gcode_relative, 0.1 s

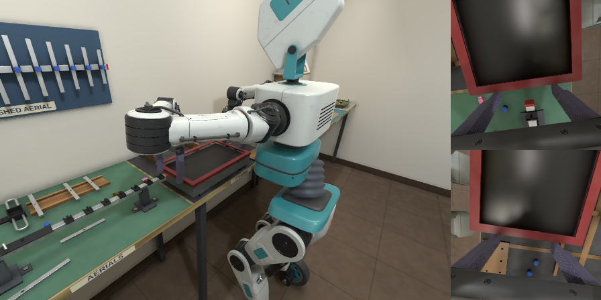R 355 -57 874, 0 -4 -100, 100 -1 0, 110. L 358 345 876, 1 4 -100, -100 1 -1, 110. Base. Camera -232 754 1306, 56 -71 -42, -78 -63 3

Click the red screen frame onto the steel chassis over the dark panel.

T1 G91 G1 X0.0 Y0.0 Z0.0 A0.0 B0.0 C0.0 S110.1
